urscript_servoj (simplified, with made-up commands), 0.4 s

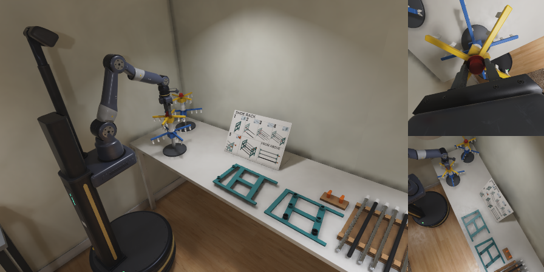R joints 5 32 84 0 63 13, 516 -38 309, 1 0 -100, -31 -95 -1, 41. Torso joints 567. Base. Camera -517 -1253 960, 66 58 -48, 62 -78 -10
servoj([0.0863, 0.5537, 1.4721, 0.0045, 1.1072, 0.2247])
rq_move(161)
set_torso([0.567])
set_base([0.000, 0.000, 0.0000])

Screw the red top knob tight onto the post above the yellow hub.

servoj([0.0870, 0.5533, 1.4733, 0.0066, 1.1061, -0.7305])
